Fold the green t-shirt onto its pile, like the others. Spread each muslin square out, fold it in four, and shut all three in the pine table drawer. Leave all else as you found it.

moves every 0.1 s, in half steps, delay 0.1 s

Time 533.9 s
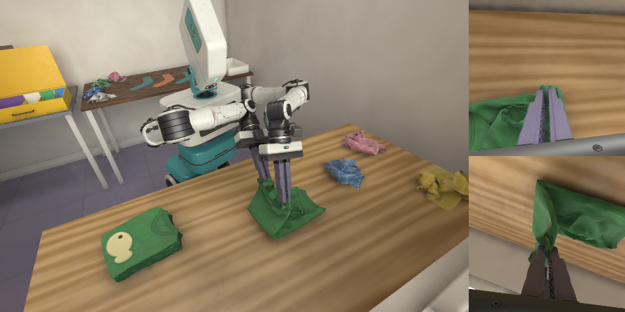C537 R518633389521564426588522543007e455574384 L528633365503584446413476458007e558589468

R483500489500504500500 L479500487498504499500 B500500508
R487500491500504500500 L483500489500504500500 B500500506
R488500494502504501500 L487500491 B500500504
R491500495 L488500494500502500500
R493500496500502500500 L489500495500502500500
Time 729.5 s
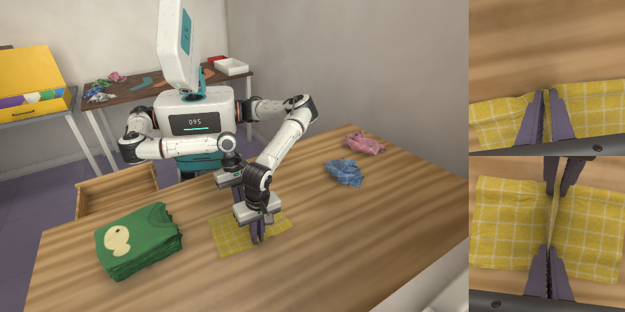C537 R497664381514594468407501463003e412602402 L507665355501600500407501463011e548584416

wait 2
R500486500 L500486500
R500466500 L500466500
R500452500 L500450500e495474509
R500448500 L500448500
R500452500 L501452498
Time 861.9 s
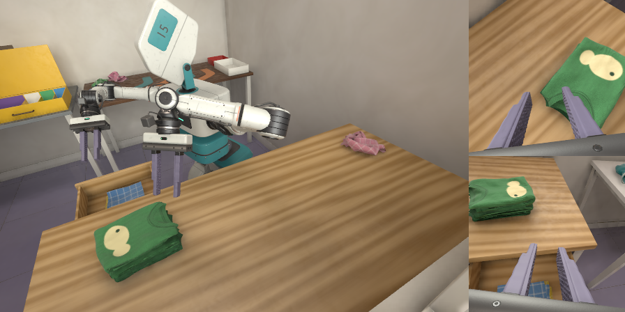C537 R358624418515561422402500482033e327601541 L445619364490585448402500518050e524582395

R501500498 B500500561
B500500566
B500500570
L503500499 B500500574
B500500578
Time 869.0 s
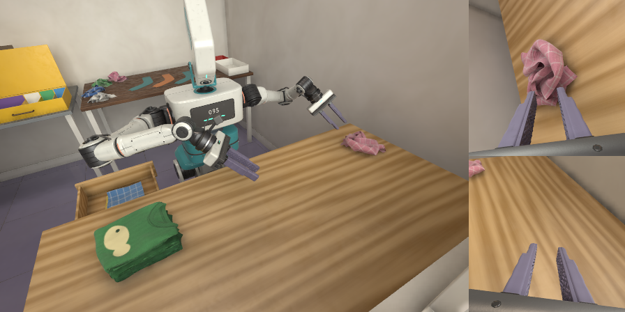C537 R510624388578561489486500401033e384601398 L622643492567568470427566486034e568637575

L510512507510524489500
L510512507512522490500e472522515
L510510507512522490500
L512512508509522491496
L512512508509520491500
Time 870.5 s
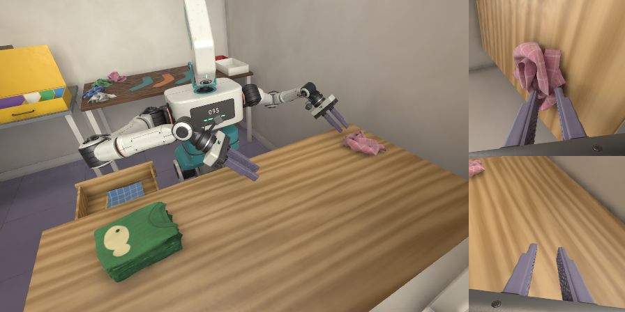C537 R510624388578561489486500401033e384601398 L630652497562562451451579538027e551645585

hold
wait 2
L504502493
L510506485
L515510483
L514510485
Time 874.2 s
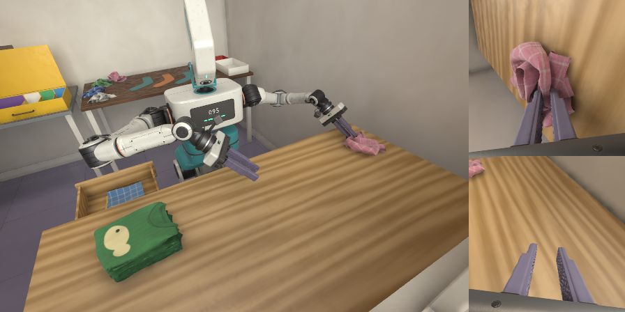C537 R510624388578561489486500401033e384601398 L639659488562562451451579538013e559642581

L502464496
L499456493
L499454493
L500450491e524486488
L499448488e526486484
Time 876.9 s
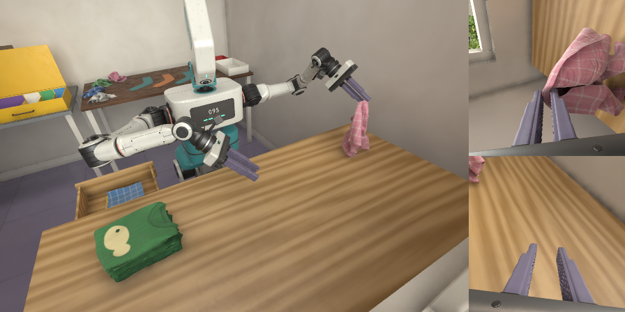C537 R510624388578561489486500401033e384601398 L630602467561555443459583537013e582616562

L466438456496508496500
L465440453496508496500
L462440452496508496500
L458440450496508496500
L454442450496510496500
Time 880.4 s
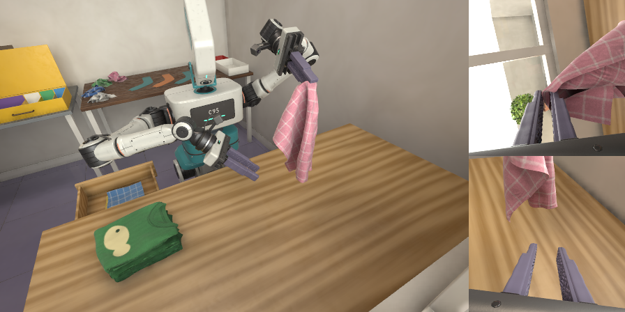C537 R510624388578561489486500401033e384601398 L549558400530537412488593536013e574564510

hold
hold
hold
hold
hold
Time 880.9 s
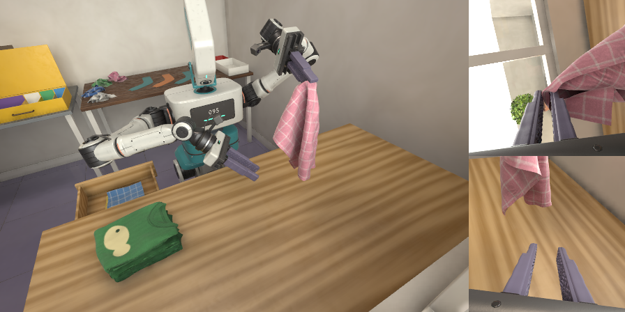C537 R510624388578561489486500401033e384601398 L549558400530538412488593536013e574564510

hold
hold
hold
hold
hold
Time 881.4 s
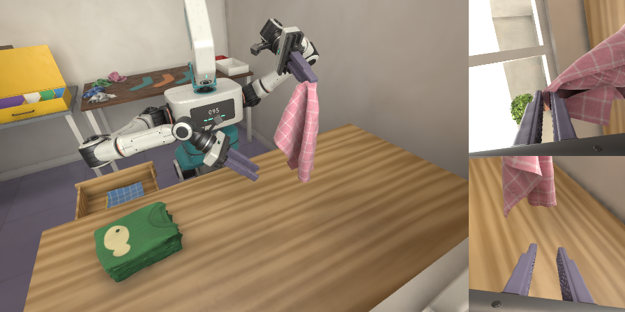C537 R510624388578561489486500401033e384601398 L549558400530538412488593536013e574564510

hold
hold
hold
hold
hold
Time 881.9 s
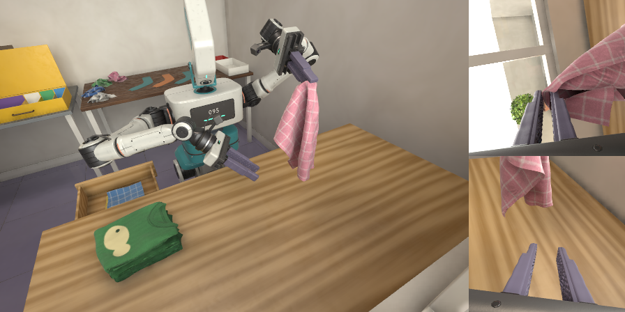C537 R510624388578561489486500401033e384601398 L549558400530538412488593536013e574564510

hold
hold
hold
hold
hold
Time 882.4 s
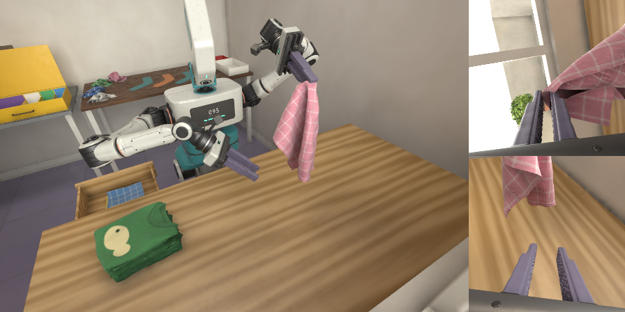C537 R510624388578561489486500401033e384601398 L549558400530538412488593536013e574564510

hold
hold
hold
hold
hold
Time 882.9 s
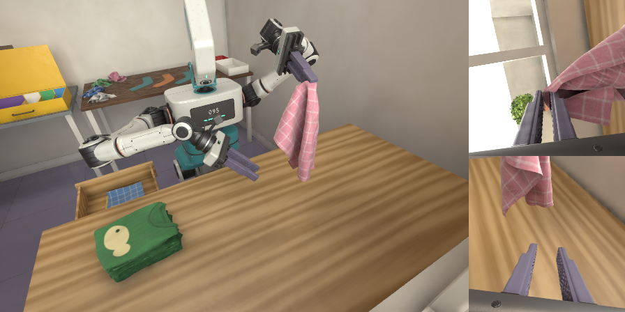C537 R510624388578561489486500401033e384601398 L549558400530538412488593536013e574564510

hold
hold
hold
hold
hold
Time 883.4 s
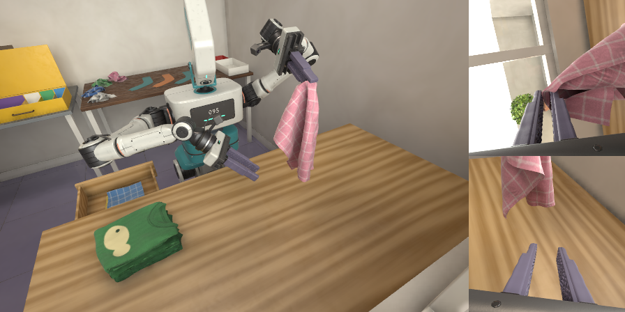C537 R510624388578561489486500401033e384601398 L549558400530538412488593536013e574564510

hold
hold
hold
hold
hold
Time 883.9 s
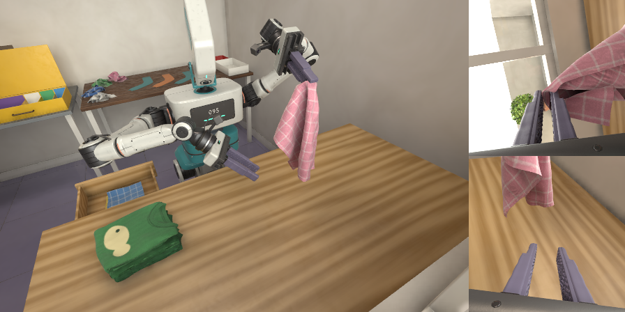C537 R510624388578561489486500401033e384601398 L549558400530538412488593536013e574564510

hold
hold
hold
R510502512500496496500
R519506525499492493500
R528508534499488488500
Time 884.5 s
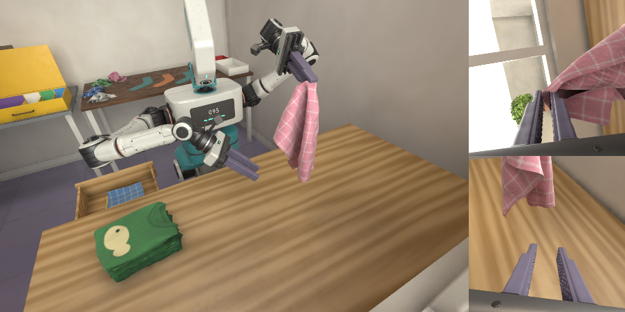C537 R511625389579560490487500401033e384601398 L549558400530538412488593536013e574564510

R533508541500486487500
R536510548501484485500
R539510551500484482500
R537510550499484484500
R535510547500486487500
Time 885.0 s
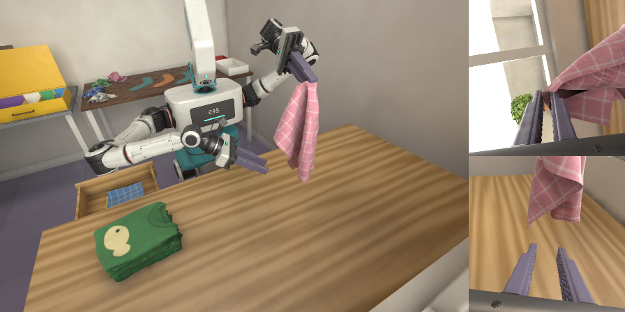C537 R520627401587550500500501400033e388608396 L549558400530538412488593536013e574564510

R530508538500488487500
R521506529501490489500
R510502516
hold
R500500500
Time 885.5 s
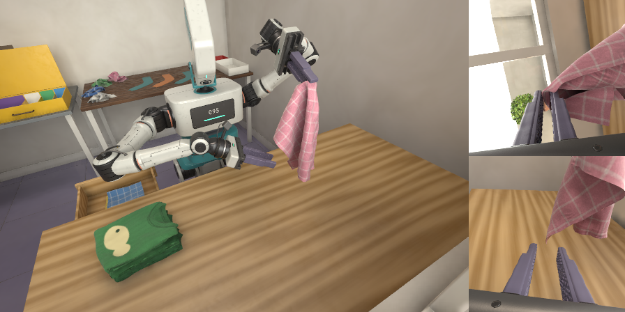C537 R527629410591541509510500401033e392613395 L549558400530538412488593536013e574564510

hold
R503502499
R507506499
R513510500e513496497
R521516502 Le498496504
R529518504
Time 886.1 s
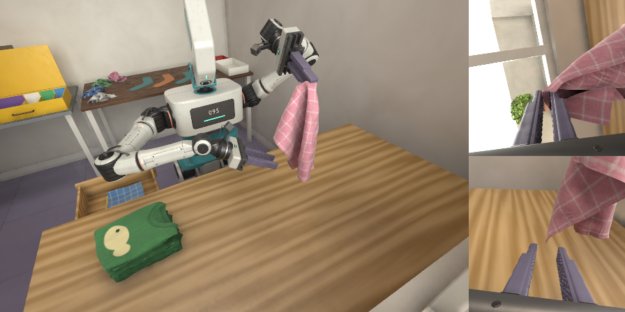C537 R528630410591541509510500401033e393613395 L549558400530538412488593536013e574564510

R534520504
R538522504
R540520505
R540518505
R538516501
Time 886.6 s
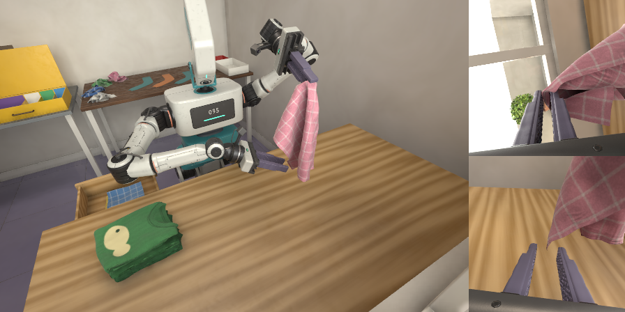C537 R539636411591541509510500401033e403615394 L549558400530538412488593536013e574563510

R535512502
R528508503
R521504504
R511502501
hold
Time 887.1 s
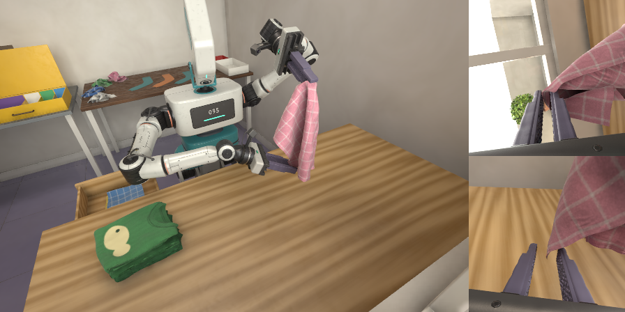C537 R547639412591541509510500401033e411617394 L549558400530538412488593536013e574563510

hold
R500500500500500500492
R503502499500500500483
R504502500
hold
R502500501
R500500500500500500484
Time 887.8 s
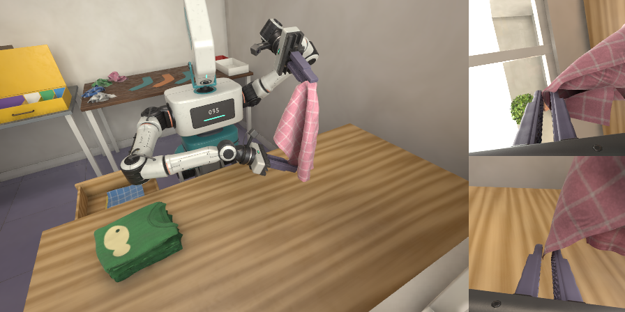C537 R547639412591541509510500401016e412617394 L549558400530538412488593536013e574563510

hold
R501500498
hold
R502500501
hold
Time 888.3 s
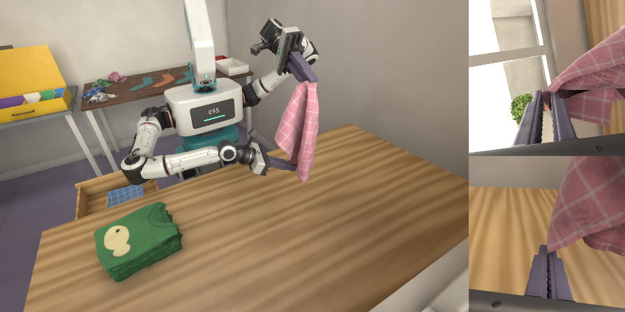C537 R548639412591541509510500401002e412617394 L549558400530538412488593536013e574563510

hold
hold
hold
hold
hold
hold
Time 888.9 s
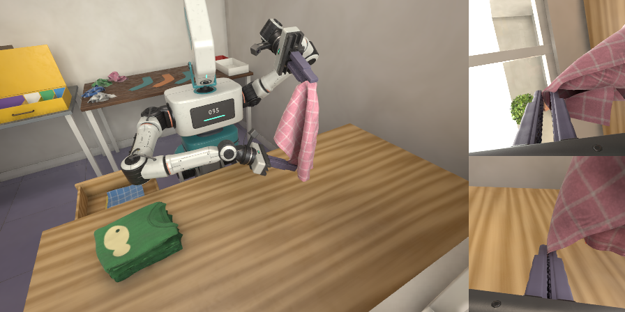C537 R548639412591541509510500401002e412617394 L549558400530538412488593536013e574563510

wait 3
R490498493495500502500 L509506505500500504500
R479494487490500502500 L518512509502500510500
R474490485489502504500 L523514512503500513500
R471488481488502505500 L525516513503500513500
R470486480486502506500 L527520514504502515500
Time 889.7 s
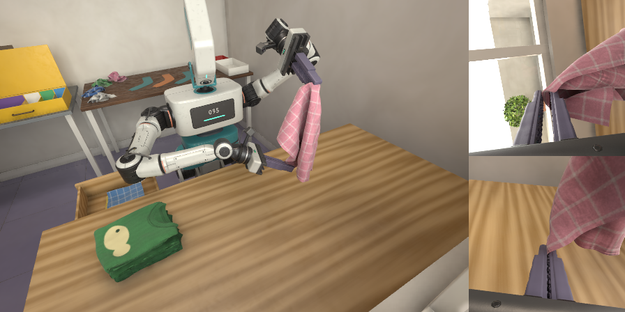C537 R543637409590543506509494401002e409615394 L553560402527541413481591537013e577566512

R468486479483500507500 L529522514504502515500
R466480478483502507500 L529524514504500515500
R464476477483502507500e472466502 L526526515504500518500
R465474476483502507500e476462503 L526530515505502521500
R464472477480502508500 L525532513505502521500
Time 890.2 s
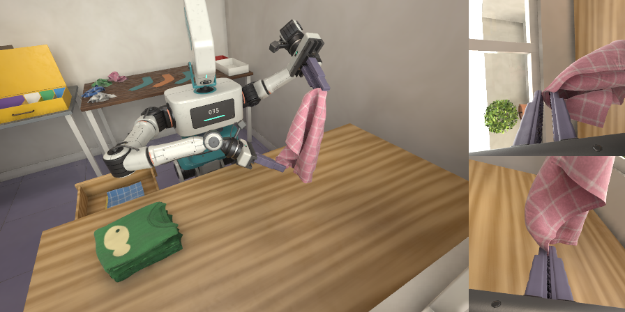C537 R534632403587549497508479403002e402608394 L560567406519547414468586540013e582573517

R463468475478502509500 L521534511505502521500
R462462474478502509500 L517536511504500522500
R463456475478502509500 L514540512503500524500
R463448475477502511500 L511544510505502525500
R463440475474502511500 L508548511507502526500
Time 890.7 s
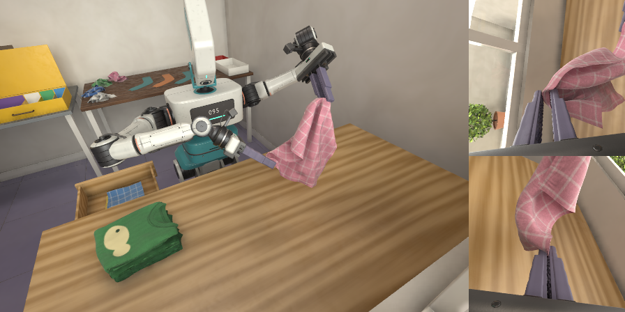C537 R524622396583554485509460409002e395599396 L565577409507554416451575544013e586581522

R463434475472504511500 L508550511506502528500
R465430476472504511500 L506550510506502528500e510528525
R467428477474504511500 L504550509506502528500
R469430477474504511500 L500548509506502528500
R472434479472502511500e494456517 L496546507506502528500
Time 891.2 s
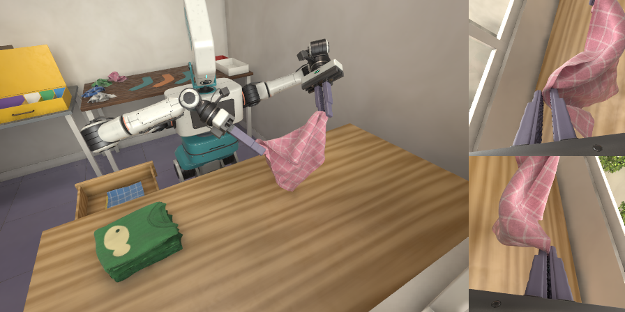C537 R514603390577556468512440421002e391587399 L567591411491558419434557549013e589589528

R477434479473502509500e495458518 L493542505504502527500
R477438479475504510500 L489538504505502525500
R480444483475504510500 L486536502507502526500
R481444484475504510500 L479534501507502526500
R481446484475504510500 L476530499505502525500
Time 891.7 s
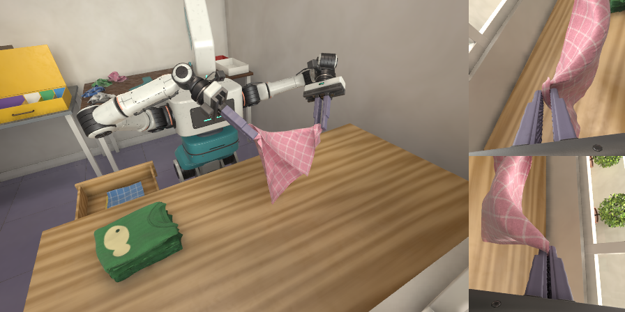C537 R508586385570553453517423438002e391577404 L564601413475559423423536553013e590595531

R483448485476502508500 L474528498503502524500
R485452486478502509500 L471526496504500522500
R487454487480502508500 L469524495505500521500
R490458488480504508500 L467522494503502520500
R491462491481502506500 L467520494503502520500
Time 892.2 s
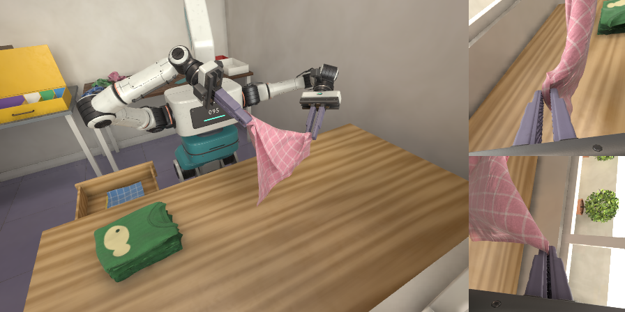C537 R503573381565548441522414455002e392570407 L556609412462555426418517555013e591599531

R493466492481502506500 L471518494504502518500
R493468492484502505500 L471516494504502515500
R495470493487502504500 L473514495502500514500
R494472495488502505500e499484511 L475512496503500513512
R496478496492500503500e499486511 L483510498
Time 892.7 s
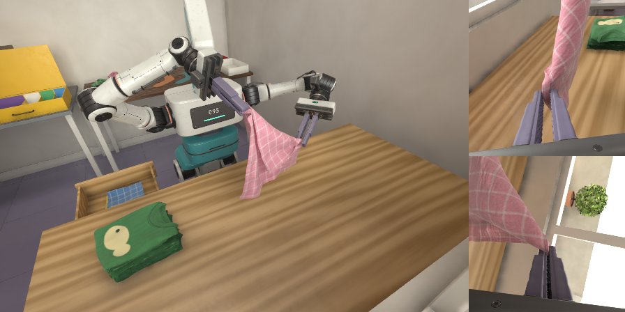C537 R502564379561542433526409468002e393566410 L548613410453551428417502556013e591601530

R496482496 L488512501501500503523
R496484496 L492512503
R496484496 L491508504
R497488496 L490508506
R497490496 L492506507
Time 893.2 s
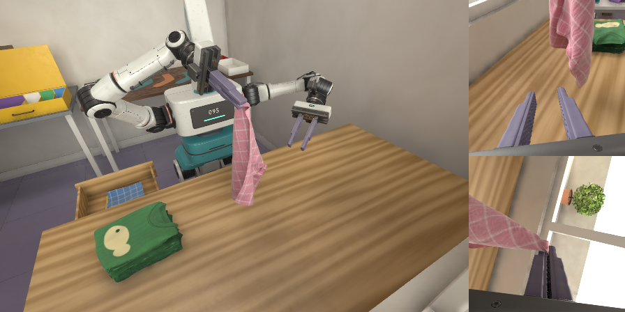C537 R500559377561541432527409470002e392564411 L545616411452550428417500556036e592602530

R497492496 L496504504
L496502503
R498498499
hold
hold
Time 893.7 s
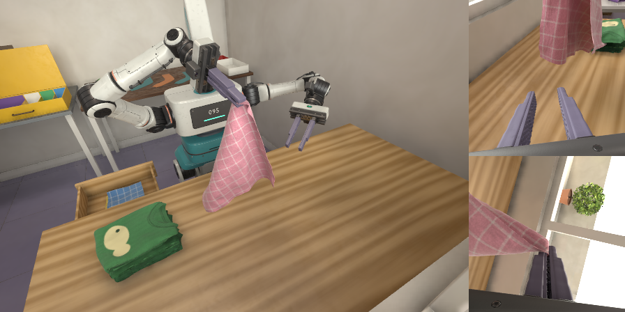C537 R500558377561540432527409470002e392564412 L544617412452550428417500556036e592602531

hold
hold
hold
hold
hold
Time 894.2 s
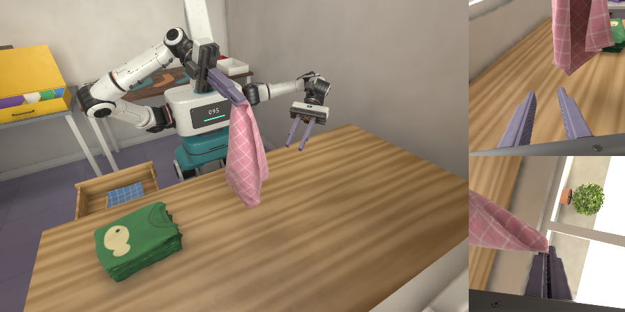C537 R500558377561540432527409470002e392564412 L544617412452550428417500556036e592602531

hold
hold
hold
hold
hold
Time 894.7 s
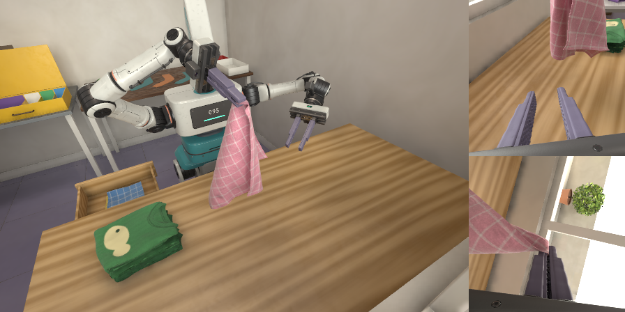C537 R500558377561540432527409470002e392564412 L544617412452550428417500556036e592602531

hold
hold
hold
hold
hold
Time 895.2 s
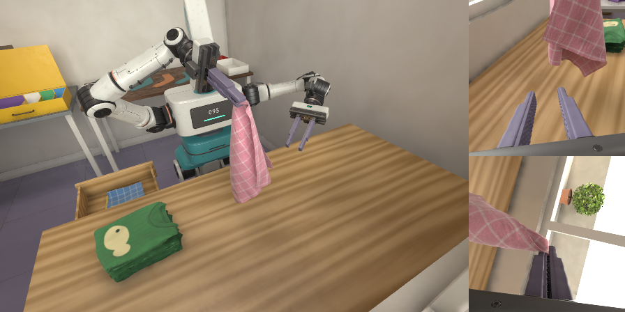C537 R500558377561540432527409470002e392564412 L544617412452550428417500556036e592602531

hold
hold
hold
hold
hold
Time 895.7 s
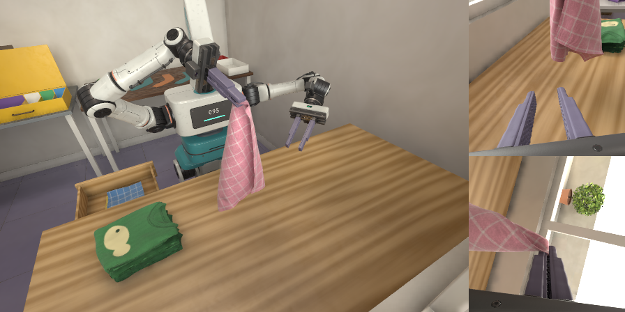C537 R500558377561540432527409470002e392564412 L544617412452550428417500556036e592602531

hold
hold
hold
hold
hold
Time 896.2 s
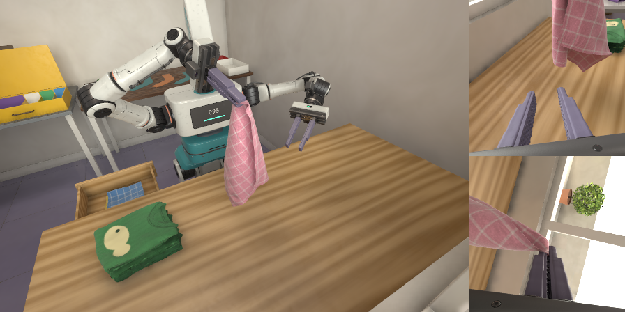C537 R500558377561540432527409470002e392564412 L544617412452550428417500556036e592602531

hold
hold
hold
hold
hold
